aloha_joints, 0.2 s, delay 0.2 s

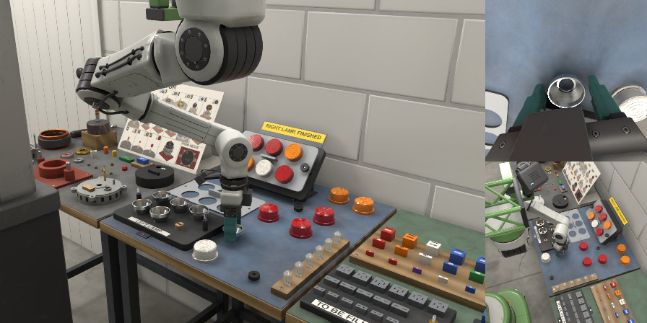R joints -91 76 126 113 -60 -64 26, 577 170 24, 0 0 -100, -86 -51 0, 67. Torso joints 520. Base. Camera -261 -526 613, 73 59 -35, 63 -78 2
[-1.588, 1.322, 2.207, 1.964, -1.051, -1.118, 0.458, 0.71, 0.520, 0.000, 0.000, 0.000]

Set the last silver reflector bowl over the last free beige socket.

[-1.588, 1.323, 2.206, 1.964, -1.052, -1.119, 0.458, 0.51, 0.520, 0.000, 0.000, 0.000]
